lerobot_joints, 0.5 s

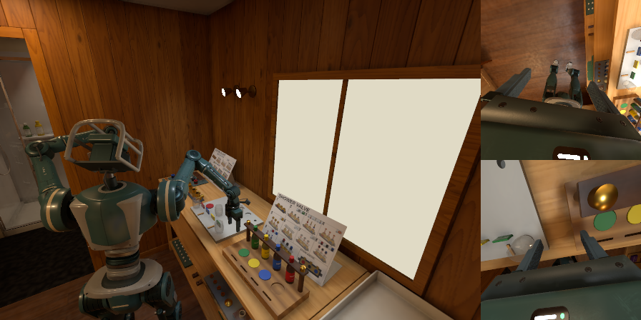R joints 109 11 109 126 -92 -61 -68, 173 -513 132, 0 -1 -100, -91 -42 0, 73. L joints 136 30 -104 94 -50 98 -118, 400 116 435, 0 0 -100, 0 -100 0, 110. Torso joints 467. Base. Camera -835 -391 893, 93 -15 -34, -16 -99 0
{"right_j1.pos": 108.6, "right_j2.pos": 10.5, "right_j3.pos": 108.9, "right_j4.pos": 125.9, "right_j5.pos": -92.5, "right_j6.pos": -61.1, "right_j7.pos": -67.6, "right_grip.pos": 66, "left_j1.pos": 136.3, "left_j2.pos": 30.2, "left_j3.pos": -104.4, "left_j4.pos": 94.0, "left_j5.pos": -50.1, "left_j6.pos": 97.8, "left_j7.pos": -118.5, "left_grip.pos": 100, "t1.pos": 467.0, "forward.pos": 0.0, "left.pos": 0.0, "turn_left.pos": 0.0}

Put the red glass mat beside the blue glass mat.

{"right_j1.pos": 108.1, "right_j2.pos": -5.9, "right_j3.pos": 115.1, "right_j4.pos": 118.1, "right_j5.pos": -96.2, "right_j6.pos": -61.6, "right_j7.pos": -41.2, "right_grip.pos": 66, "left_j1.pos": 136.3, "left_j2.pos": 30.3, "left_j3.pos": -104.4, "left_j4.pos": 94.0, "left_j5.pos": -50.1, "left_j6.pos": 97.8, "left_j7.pos": -118.5, "left_grip.pos": 100, "t1.pos": 467.0, "forward.pos": -0.2, "left.pos": -0.1, "turn_left.pos": 0.0}
